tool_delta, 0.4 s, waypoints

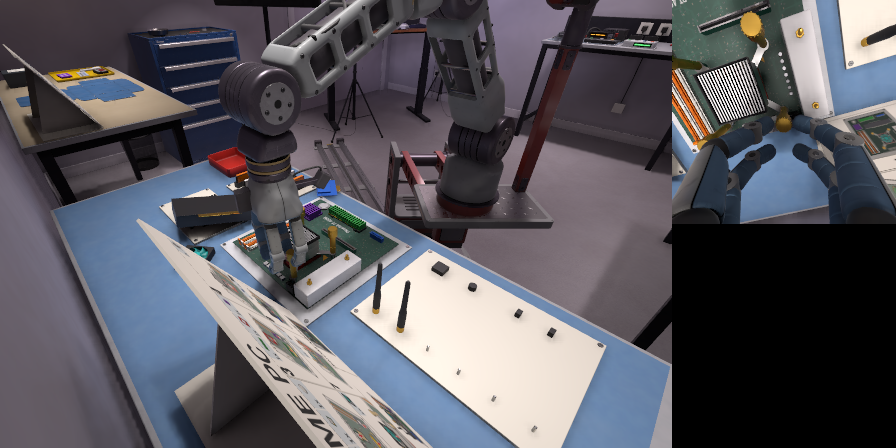R -93 361 413, 0 100 -1, 48 0 -88, 20, tips 18 -18 146, 18 18 147, -18 17 146, -18 -18 146. Base. Camera 439, 0 59 81, 100 1 0

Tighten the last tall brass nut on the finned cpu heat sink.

R507514500500501395500t500500500i500501499m500500500r500500500 B500500500
